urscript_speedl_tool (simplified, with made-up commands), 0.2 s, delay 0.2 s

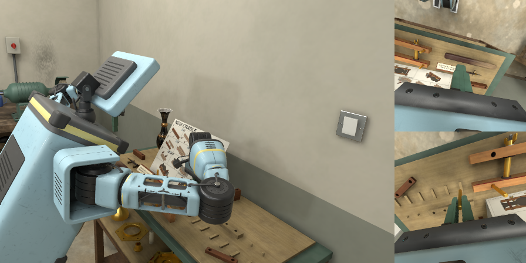R 37 567 1011, 1 100 0, -58 0 81, 9. L -358 447 1360, 2 100 -2, -61 3 79, 0. Base. Camera 1487, 2 30 95, 100 -7 0

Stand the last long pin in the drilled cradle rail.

right: speedl(in_tool([0.121, 0.184, -0.030, 0.00, 0.00, 0.00]), a=5)
right: rq_move(255)
left: speedl(in_tool([0.000, 0.000, 0.000, 0.00, 0.00, 0.00]), a=5)
left: rq_move(254)
set_base([0.000, 0.000, 0.00])
